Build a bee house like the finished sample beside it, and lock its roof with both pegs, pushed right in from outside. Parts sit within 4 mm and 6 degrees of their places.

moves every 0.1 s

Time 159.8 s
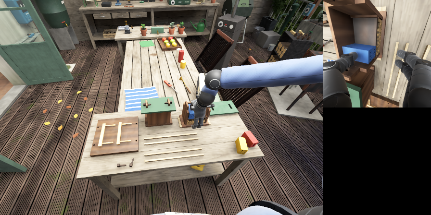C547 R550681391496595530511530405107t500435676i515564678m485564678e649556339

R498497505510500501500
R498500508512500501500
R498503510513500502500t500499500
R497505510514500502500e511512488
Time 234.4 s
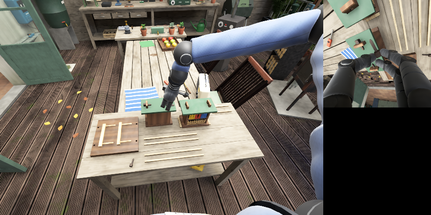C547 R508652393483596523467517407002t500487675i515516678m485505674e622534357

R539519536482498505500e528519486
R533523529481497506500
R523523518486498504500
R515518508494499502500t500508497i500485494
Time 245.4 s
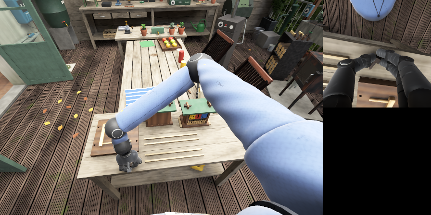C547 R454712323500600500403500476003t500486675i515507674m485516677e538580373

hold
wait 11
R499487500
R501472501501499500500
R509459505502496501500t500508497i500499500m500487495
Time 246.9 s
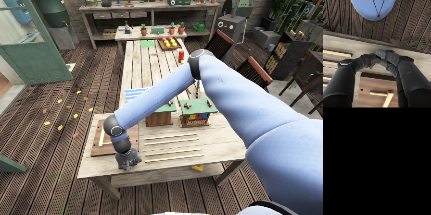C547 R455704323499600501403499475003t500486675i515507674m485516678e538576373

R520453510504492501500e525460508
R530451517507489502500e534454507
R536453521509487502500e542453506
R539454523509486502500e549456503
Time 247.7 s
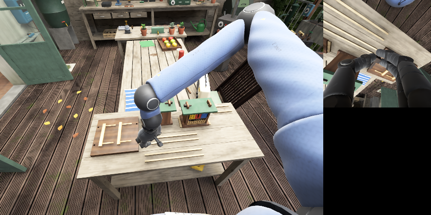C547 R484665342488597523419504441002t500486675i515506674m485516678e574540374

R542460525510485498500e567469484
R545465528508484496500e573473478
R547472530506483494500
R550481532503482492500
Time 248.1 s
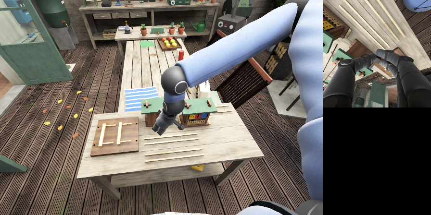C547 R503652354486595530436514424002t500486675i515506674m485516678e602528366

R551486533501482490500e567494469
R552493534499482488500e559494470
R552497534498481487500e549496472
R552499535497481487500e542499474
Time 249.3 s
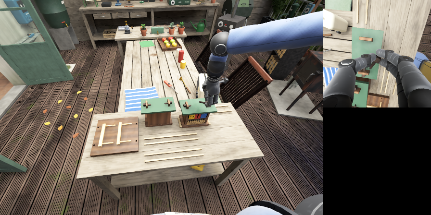C547 R570651398512599510522507403002t500486676i515506674m485516678e644523339

R552498535493480490500e498497501
R552499535493481491500m500486495e496499503
R549501533493482492500t500507497e493500506
R537515524494486493500e490508511
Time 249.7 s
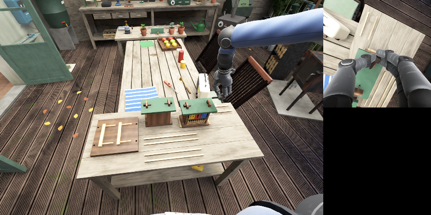C547 R592652412521598503547493412002t500486676i515506674m485516678e644522339

R520529514497491495500i500500501e488515514
R503533505499495497500e488516514
R493524500m500487495e491514511
R492512498t500506498i500501500m500488496
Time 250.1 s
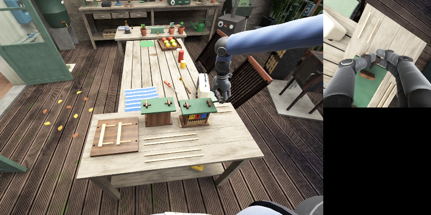C547 R594664414524597502552489415003t500486676i515506675m485516678e639527344

Rt500505498m500489496
Rt500504498i500502500m500490496
Rt500504499i500502501
hold
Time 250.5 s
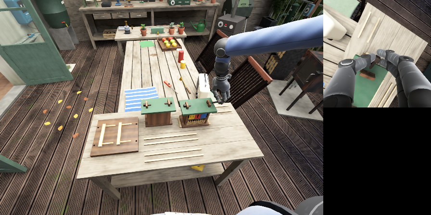C547 R594664414524597503552490415004t500485676i515508676m485515678e639528345

Rt500507498i500499500m500488496
Rt500508497m500489496
Rt500507497
Rt500505498i500500501m500490497
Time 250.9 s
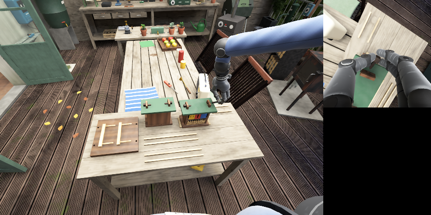C547 R594664414524597503552490415004t500485676i515507675m485515678e639528344

Rt500504499i500502501m500491497
Rt500503499m500493498
R496501498500497500500t500503499i500503501m500494498
R493504497500494499500t500503499i500503501m500495499
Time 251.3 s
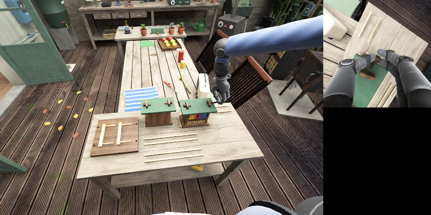C547 R593665414524597503554489417006t500484677i515509677m485515678e639528345

R492505497500494499500t500502499i500503501m500496499
R492504498500495500500
Rt500501499
R498499498m500497499
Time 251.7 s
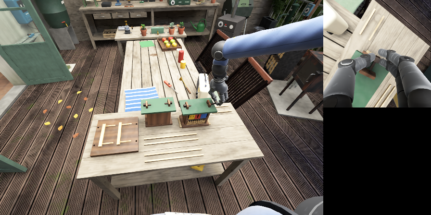C547 R591667414524597504559489420007t500484677i515512677m485516679e638529346

Rt500503499m500496498
Rt500505499i500499500m500494498
Rt500507498i500497499m500493498
hold
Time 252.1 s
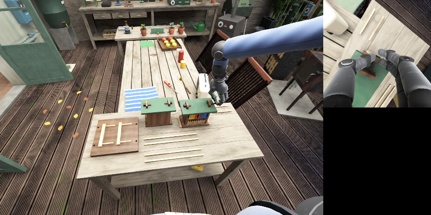C547 R591667414524597504559489420006t500485677i515510677m485516679e638529346

Rt500505498i500499499
Rt500503499i500501500m500494498
Rt500501499i500503501m500495498
R497498500
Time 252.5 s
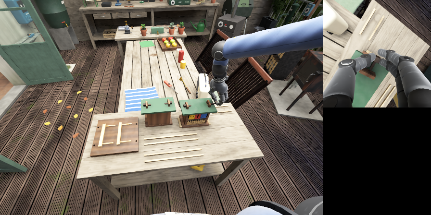C547 R591667414524597504559489420007t500484677i515511677m485516679e638529346

R495498501t500501500m500496499
R493499500500500501500t500502499m500495498
R493499498499500502500t500505498i500499499m500494497
R493500497499500505500m500494498
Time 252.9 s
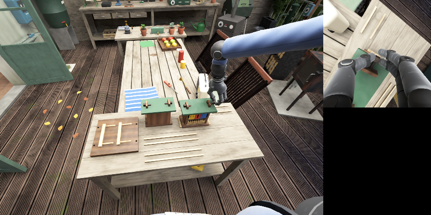C547 R588667414522598504559490420007t500484677i515511677m485515678e637529346

R494500498499500507500
R496500499t500507498i500498500m500492498
R498499499500500502500t500508497i500496499m500490496
hold
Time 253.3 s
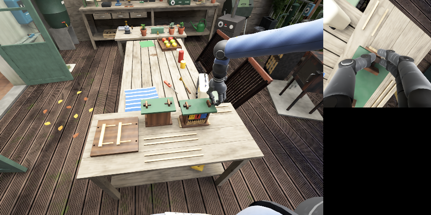C547 R587668414516599503560493420004t500486676i515509676m485516679e640530344

Rt500506498i500499500m500491497
Rt500504499i500501501m500493498
Rt500503499i500503501m500494498
Rt500502499i500503501
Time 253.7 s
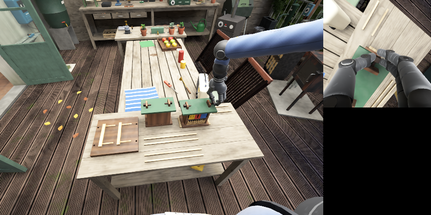C547 R587668414516599503560493420005t500485677i515509677m485516679e640530344

Rt500501499i500503501m500495498
Rt500501500m500496499
Rt500501500i500499500m500499500
Rt500501500i500499499m500501500
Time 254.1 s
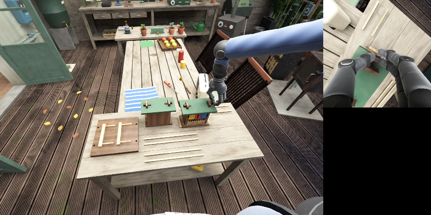C547 R587668414516599503560493420007t500484677i515511677m485516679e640530344

Rt500499500i500501500m500503500
Rt500497500i500503500m500504500
Rt500495500i500505500m500504500
Rt500489499i500514500m500510499
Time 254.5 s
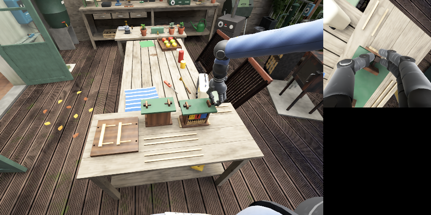C547 R587668414516599503560493420014t500480677i515514677m485520679e640530344

Ri500513500m500507499
Ri500511501
hold
R500498499500501501500
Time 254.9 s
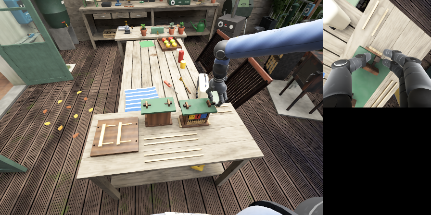C547 R587668414516599503559493420032t500472676i515526678m485527678e640530344

R507499500500503506500
R514499502500505511500
R516499505503506512500e534518473
R511498508508505511500e534524472
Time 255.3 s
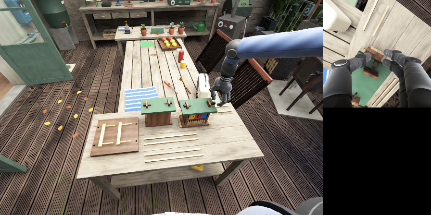C547 R592668416503600505554503416032t500472676i515526678m485527678e649534337

R502497510511502507500e526518477
R494495510511500503500e516511485
R487496505508500501500e505506495
R484497500e500505501
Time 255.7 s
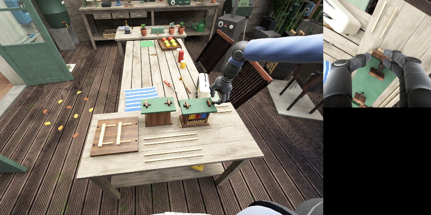C547 R589666420498599517553515416032t500472676i515526678m485527678e656538331

R486498498e496503505
R488499497
R491499497
R492498498
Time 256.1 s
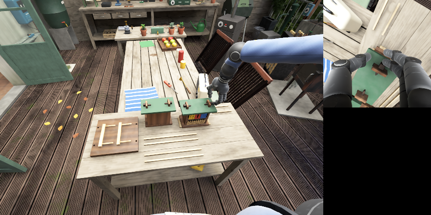C547 R585667419498598517553516416032t500472676i515526678m485527678e655539332

hold
hold
hold
R498498498
R497498498
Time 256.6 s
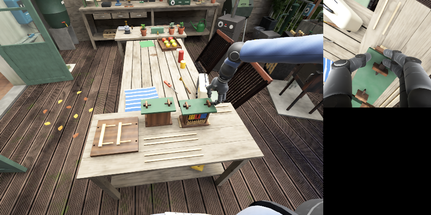C547 R584667419498598517553516416032t500472676i515526678m485527678e655539333

hold
R498499499
Rm500499500
hold
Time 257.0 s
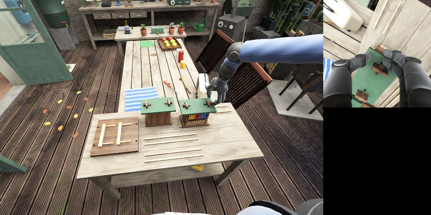C547 R584667419498598517553516416032t500472676i515526678m485527678e655539333

R499498499
hold
hold
R507494499t500491501i500509501m500510500
R514488499t500483500i500518500m500521499
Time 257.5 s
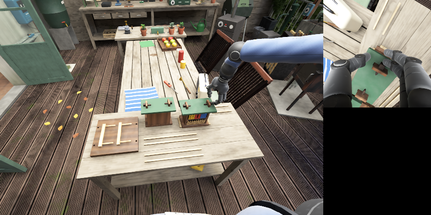C547 R586666419498598517553516416040t500468677i515530678m485530678e655539332

R515476493t500482500i500518500
R511467483501500499500m500512500
R506474464503501498500e520491474
R502489448505501497500
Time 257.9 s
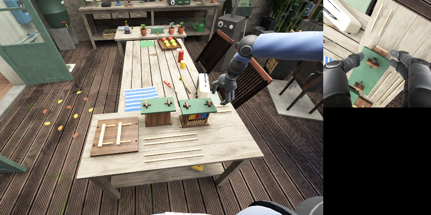C547 R590656409500598521552518417070t500453676i515545678m485546678e662535323

R501499440506501496500m500499500
R501501439505501496500m500499500
R500502439505501496500e521507470
R499502439505501496500
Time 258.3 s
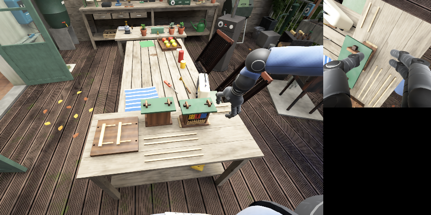C547 R591657385505595529552523418070t500453676i515545678m485546678e672537310

R499502441505501496500
R500502444505501496500
R500501456504501497500e510508483
R499501469e507505488
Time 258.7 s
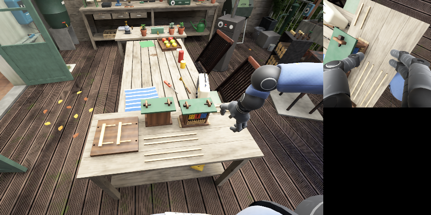C547 R591657365510593536552526419070t500453676i515545678m485546678e678541302

R499500485500500499500e504503493
R499500494e502502496
R499498499500500500500
R499498499
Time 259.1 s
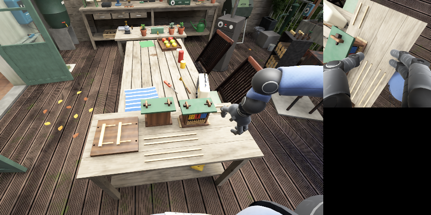C547 R591658362510593536552526419070t500453676i515545678m485546678e678541300

hold
hold
hold
hold
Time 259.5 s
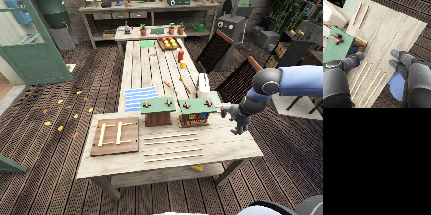C547 R591658363510593536552526419070t500453676i515545678m485546678e678542300

hold
hold
hold
hold
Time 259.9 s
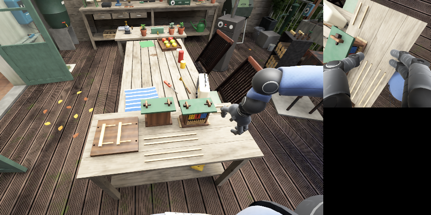C547 R591658363510593536552526419070t500453676i515545678m485546678e678542300

done
